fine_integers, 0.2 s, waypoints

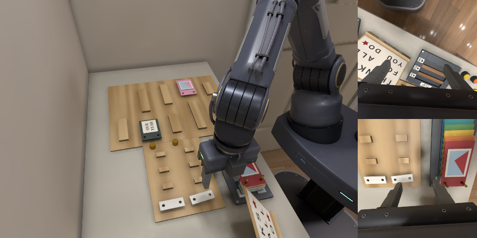R 489 -124 70, 0 0 -100, -95 30 1, 63. L 460 183 196, 0 0 -100, 0 100 0, 110. Base. Camera 747 60 551, -42 -58 -70, -83 56 3
48874,-12430,6989,18543,-25333,-73,6323,45998,18335,19600,-1,-31401,-2,11000,0,0,0

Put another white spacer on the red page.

52490,-13102,5098,18909,-25135,-4,6324,45972,18327,19611,-2,-31407,-1,11000,8,-5,6
